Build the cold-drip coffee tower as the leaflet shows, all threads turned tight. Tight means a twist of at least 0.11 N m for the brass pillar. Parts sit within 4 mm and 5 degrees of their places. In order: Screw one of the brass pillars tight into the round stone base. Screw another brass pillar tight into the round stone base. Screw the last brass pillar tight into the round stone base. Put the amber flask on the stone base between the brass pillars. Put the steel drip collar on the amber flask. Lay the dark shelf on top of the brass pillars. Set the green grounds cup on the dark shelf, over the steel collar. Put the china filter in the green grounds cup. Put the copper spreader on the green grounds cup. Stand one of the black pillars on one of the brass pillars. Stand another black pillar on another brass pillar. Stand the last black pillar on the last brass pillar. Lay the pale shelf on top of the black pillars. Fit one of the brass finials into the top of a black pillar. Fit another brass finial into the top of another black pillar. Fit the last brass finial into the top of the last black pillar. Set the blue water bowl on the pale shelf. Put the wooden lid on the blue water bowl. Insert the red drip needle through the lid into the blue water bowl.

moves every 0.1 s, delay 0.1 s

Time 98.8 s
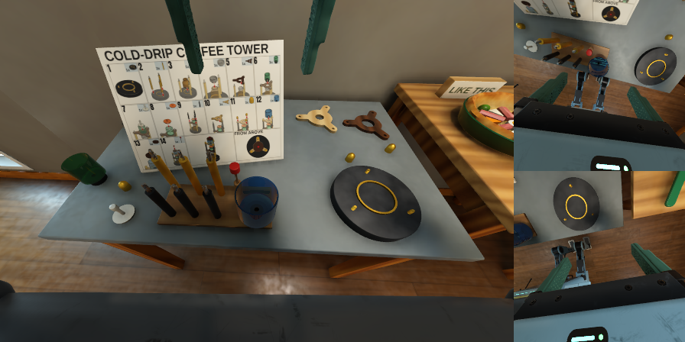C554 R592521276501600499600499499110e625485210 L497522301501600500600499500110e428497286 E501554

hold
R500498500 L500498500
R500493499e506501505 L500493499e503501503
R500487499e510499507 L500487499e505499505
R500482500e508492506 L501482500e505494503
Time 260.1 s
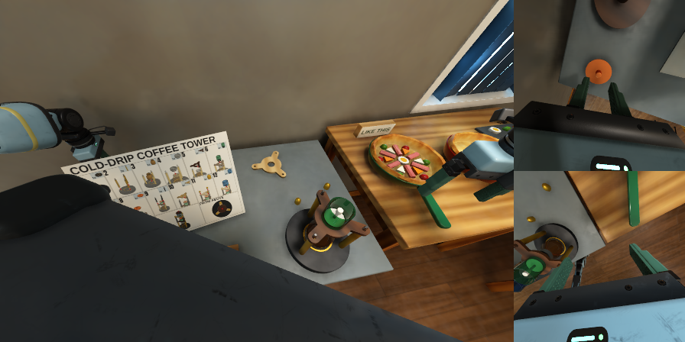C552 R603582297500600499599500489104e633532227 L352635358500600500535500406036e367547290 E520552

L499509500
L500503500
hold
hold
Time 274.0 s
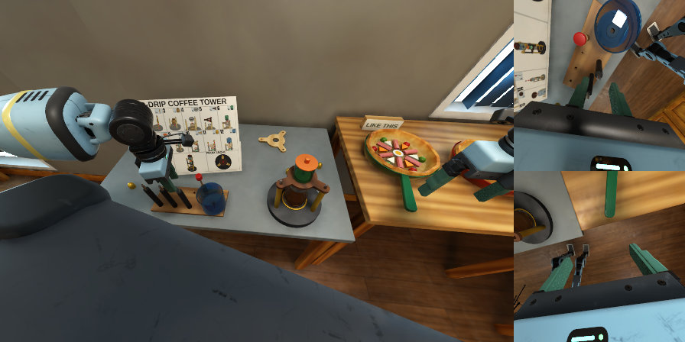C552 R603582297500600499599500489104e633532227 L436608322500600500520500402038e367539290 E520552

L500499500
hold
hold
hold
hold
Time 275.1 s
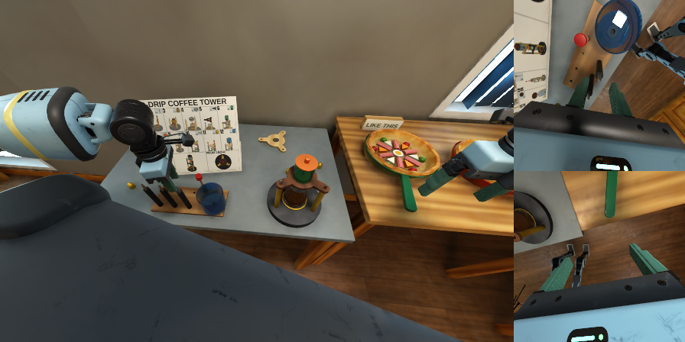C552 R603582297500600499599500489104e633532227 L436609323500600501520501402038e368539290 E520552

L499529500
L500534500
L500534499
L500530500
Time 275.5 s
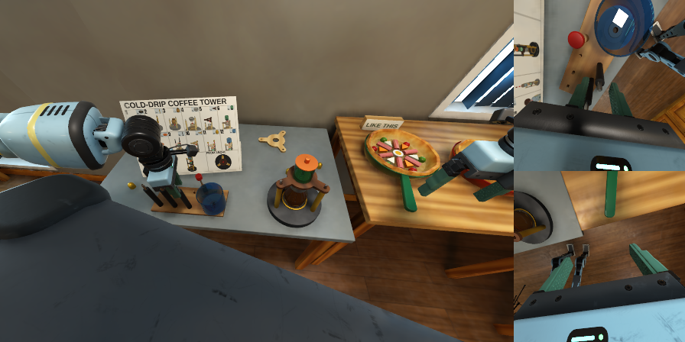C552 R603582297500600499599500489104e633532227 L436621322500600500519500402038e370541293 E520552

L500521500
L500510500e499505500
hold
hold
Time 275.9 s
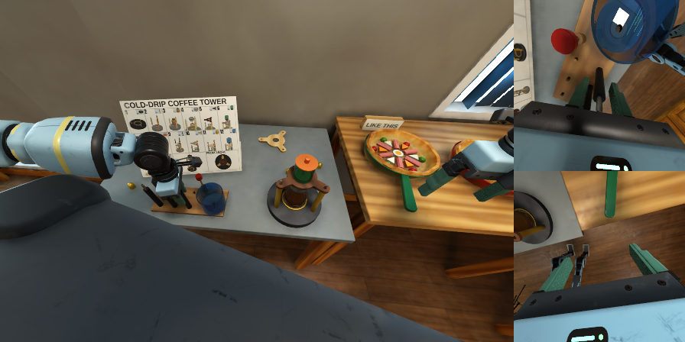C552 R603582297500600499599500489104e633532227 L436628322500600500519500402038e370543294 E520552

L500499500500500500477
hold
hold
hold
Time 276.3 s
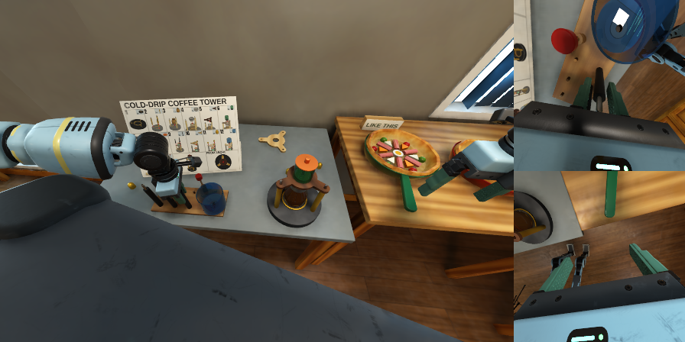C552 R603582297500600499599500489104e633532227 L436628322500600500519500402018e370543294 E520552

hold
hold
L500500500500500500496
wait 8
L499489500500500500505
L500477500
L502471500
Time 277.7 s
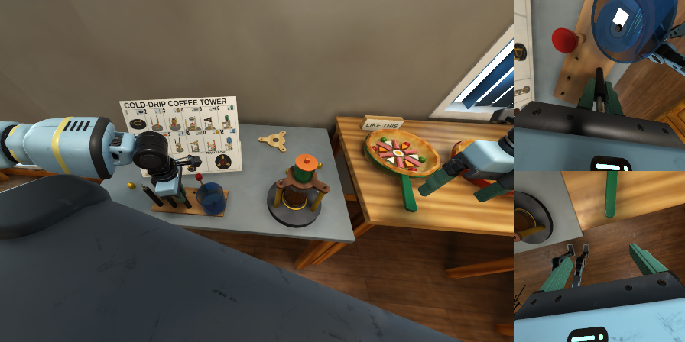C552 R603582297500600499599500489104e633532227 L435625322500600500520500402017e369543292 E520552

L504467500
L508459500
L515453499
L528455498
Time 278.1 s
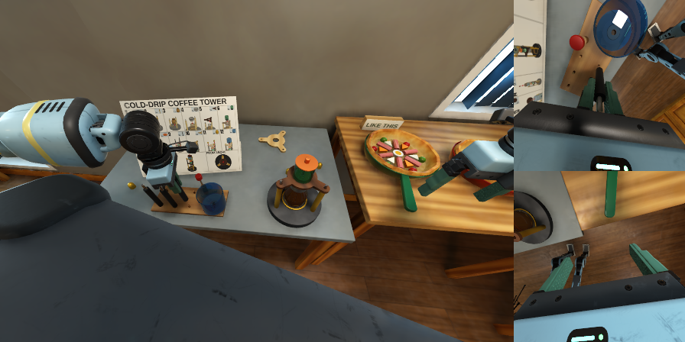C552 R603582297500600499599500489104e633532227 L438608322500600501520501402017e369539292 E520552

L541463498e529477531
L550471498e537475536
L554476498e544477536
L556479498e548476533
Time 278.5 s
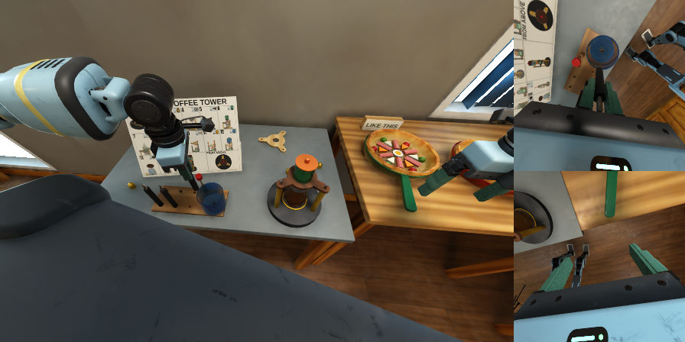C552 R603582297500600499599500489104e633532227 L457593321500600500520500402017e385529307 E520552

L556478498
L555478498
L555478497
L556478498e554483513
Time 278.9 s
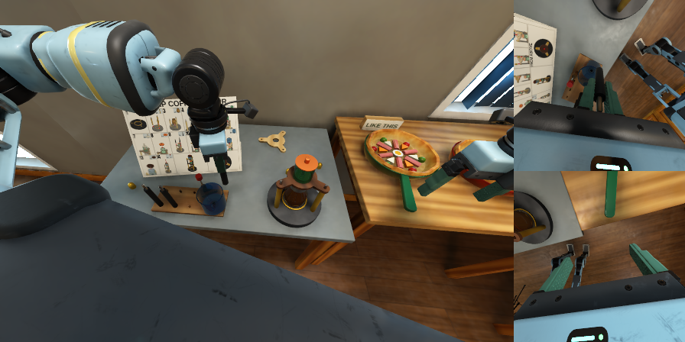C552 R603582297500600499599500489104e633532227 L485582321500600500520500402017e408521318 E520552

L556478498e554481509
L555478497e554484505
L556477497e555486501
L556479498e556490498
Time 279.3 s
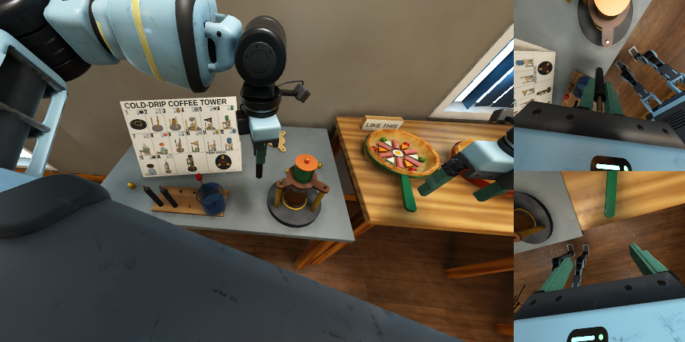C552 R603582298500600499599500489104e633532227 L506574320500600500520500402017e433514321 E520552

L556479498e555491494
L558483498e555495491
L557495497e557502489
L553513498e551510489
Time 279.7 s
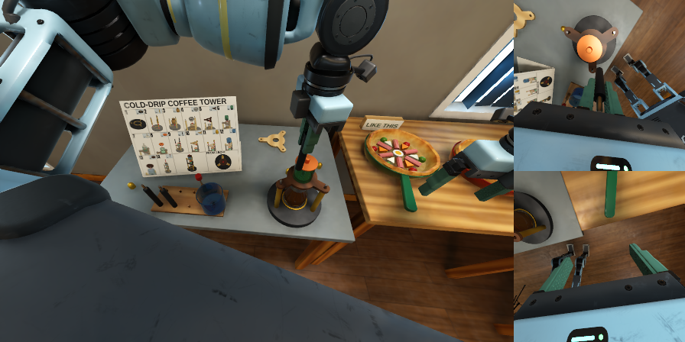C552 R603582297500600499599500489104e633532227 L531565319500600500519500402017e458511317 E520552

L545526499e544515490
L528532500
L510530500
L502520501
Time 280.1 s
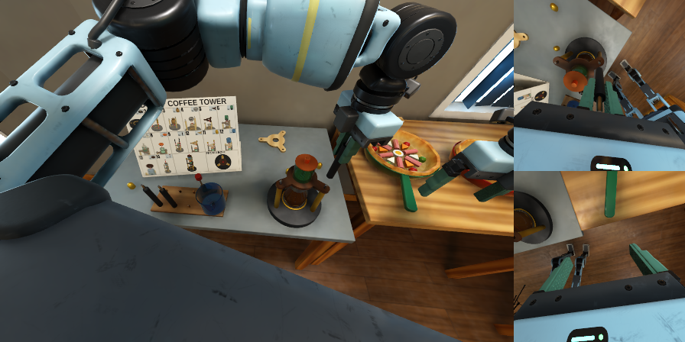C552 R603582297500600499599500489104e633532227 L547576318500600500520500402017e470518314 E520552

L499512501
L500507500
L500506500
hold
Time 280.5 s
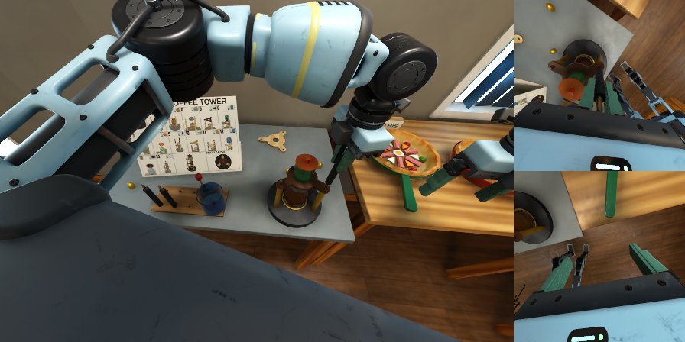C552 R603581297500600499599500489104e633532227 L548581318500600500520500402017e471520315 E520552

hold
hold
L500501501
L500503501
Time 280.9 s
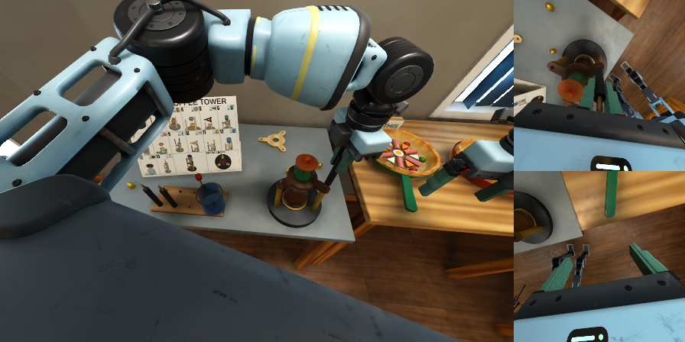C552 R603581297500600499599500489104e633532227 L548582318500600500520500402017e471520315 E520552

L500504501
L500504500
L500504500
L500505500
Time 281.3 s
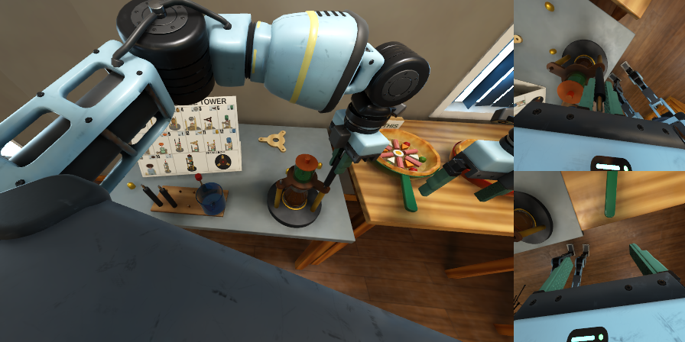C552 R603581297500600499599500489104e633532227 L548583318500600500520500402017e471521315 E520552

L500506500
L500507500
L499508500
L499507500
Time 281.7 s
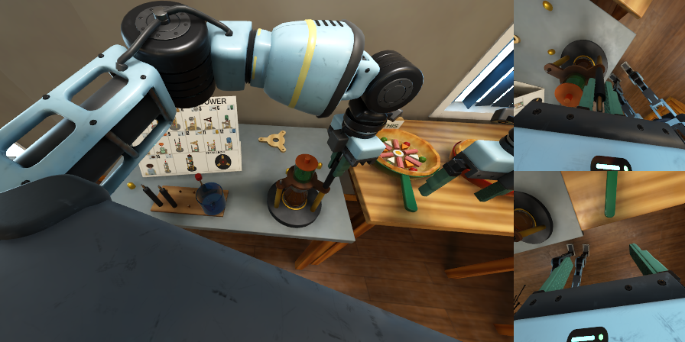C552 R603581297500600499599500489104e633532227 L548586318501600500519500402017e471523316 E520552

L500504500
hold
hold
L500501500500500500511
hold
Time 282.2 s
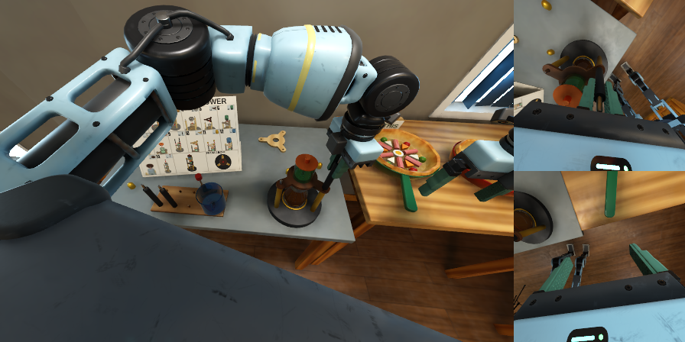C552 R603581297500600499599500489104e633532227 L548587318501600500520500402017e471524316 E520552

hold
hold
hold
hold
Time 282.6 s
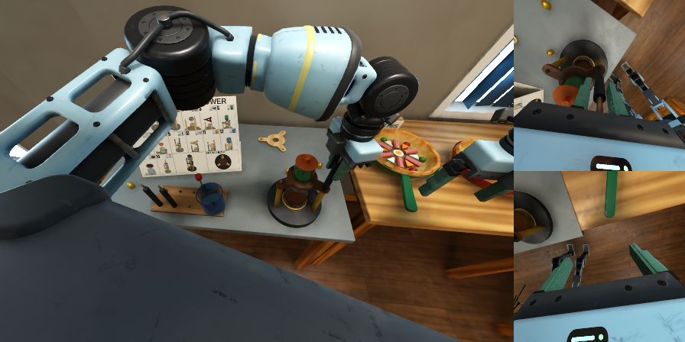C552 R603581297500600499599500489104e633532227 L548587318501600500520500402028e471524316 E520552

hold
hold
hold
hold
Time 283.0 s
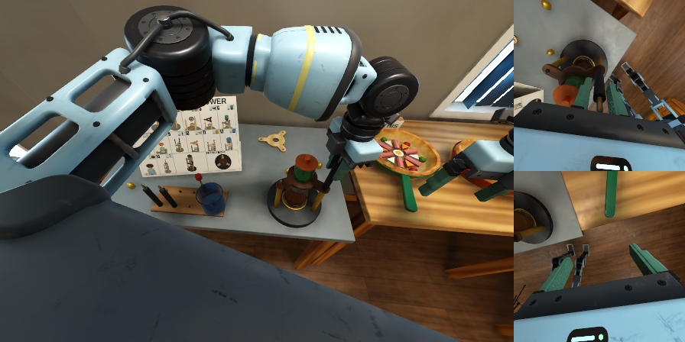C552 R603581297500600499599500489104e633532227 L548587318501600500520500402028e471524316 E520552

hold
hold
hold
L500486500e499489497
L500471500
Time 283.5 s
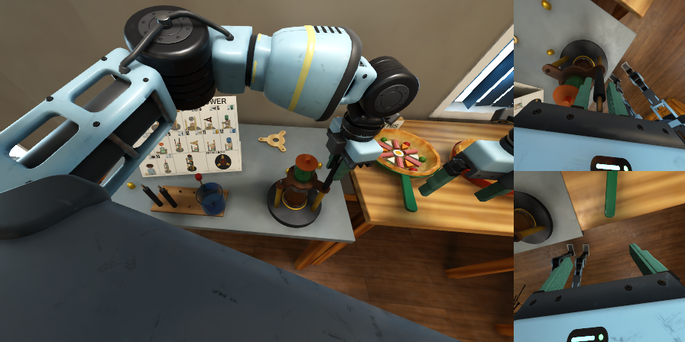C552 R603582297500600499599500489104e633532227 L548585318501600500520500402028e471522316 E520552

L500460500
L498460500
L488463501500499500500
L475474501500498500500e475483504
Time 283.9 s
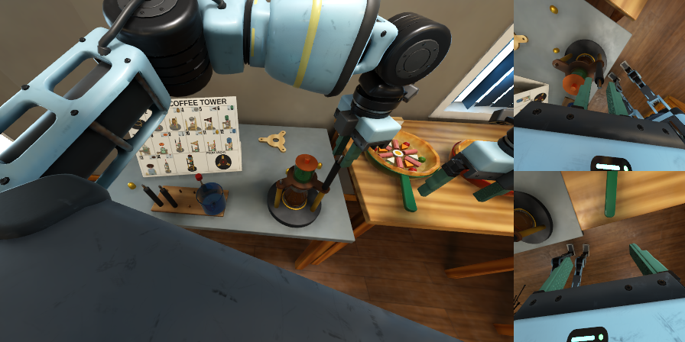C552 R603582297500600499599500489104e633532227 L547570318501600500520500402028e468515314 E520552

L458493502500497500500e459489511
L445510503500496500510e446497515
L438518504499495500500e439502514
L437517504499495500500
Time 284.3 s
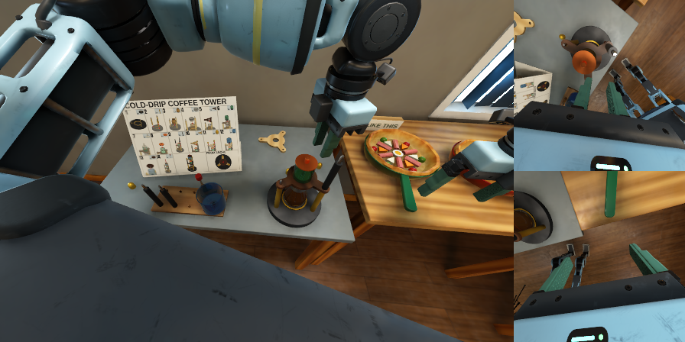C552 R603582297500600499599500489104e633532227 L527569319501600501525500403036e446512320 E520552

L438519503500496501500
L439519502500496501500
L438518503499495501500e439509495
L438518503499495500500
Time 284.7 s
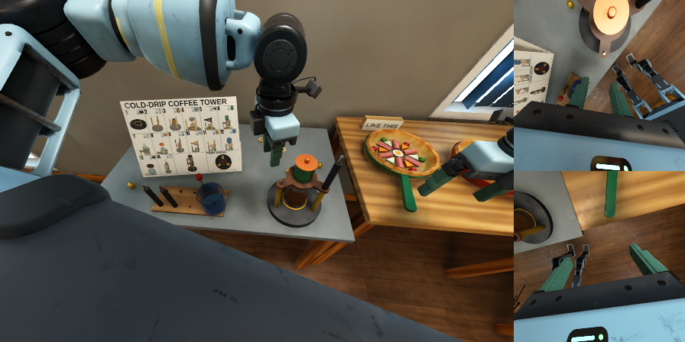C552 R603582297500600499599500489104e633532227 L497578320501600500532500405038e419516320 E520552

L439517503500496500500
L439517503500496501500
L439518503500496501500e443519476
L439518503500496501500e445518470
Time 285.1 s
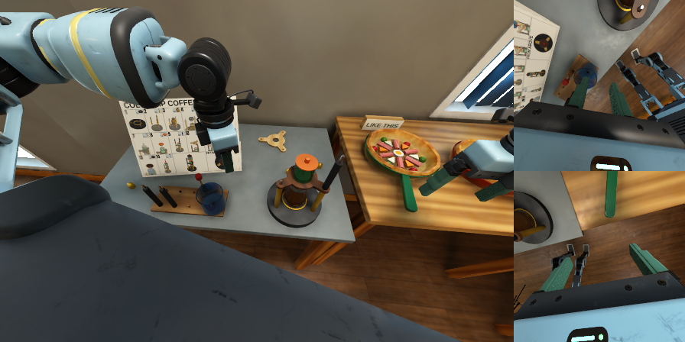C552 R603581297500600499599500489104e633531227 L473585321501600500538500407038e393524311 E520552

L439518503500495501500e447521465
L439518503500495500500e450525460
L439517503500495500500e454525455
L440517503500496501500
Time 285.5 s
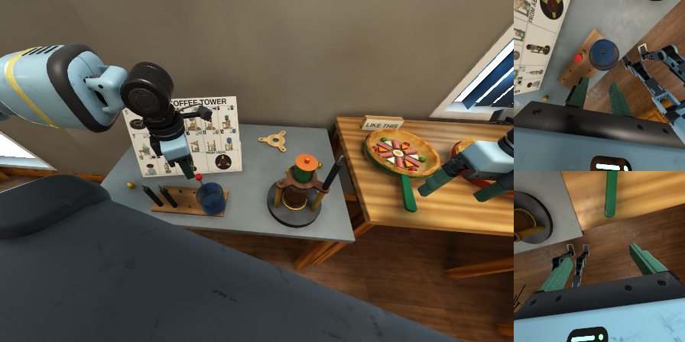C552 R603582297500600499599500489104e633532227 L442594323501600500545500411038e371534293 E520552

L445520503500496501500
L452523503500496500500
L469525502
L488525501500499501500
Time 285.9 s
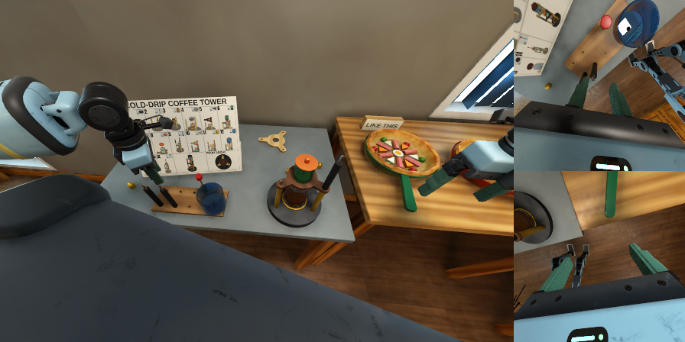C552 R603582297500600499599500489104e633532227 L423604323501600500549499413038e360543277 E520552

L498516501
hold
L500500500
L500500499
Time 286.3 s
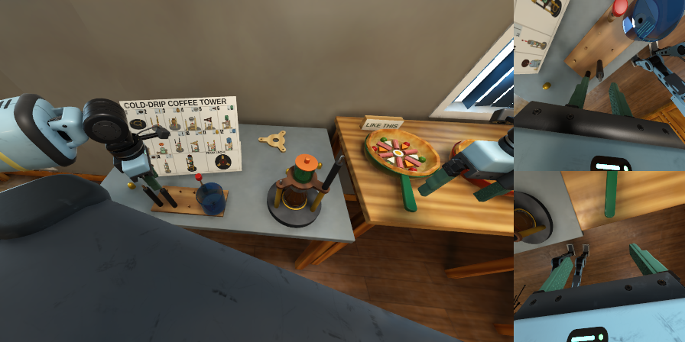C552 R603582297500600499599500489104e633532227 L422608324500600500550500413038e360544277 E520552

L500502500
L501512500
L501524500
L500532500
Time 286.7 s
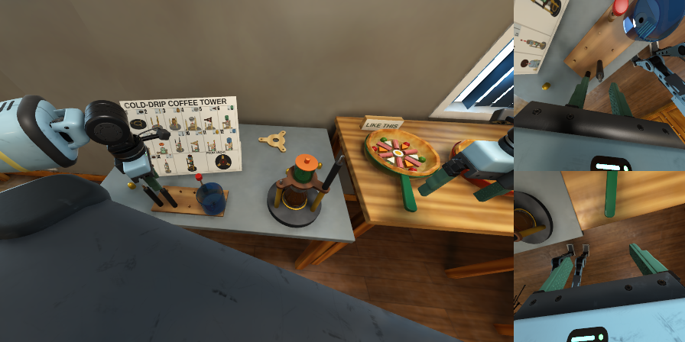C552 R603582297500600499599500489104e633532227 L422611323500600500550500413038e361544279 E520552

L500534500
L500532499
L500526500
L500515500
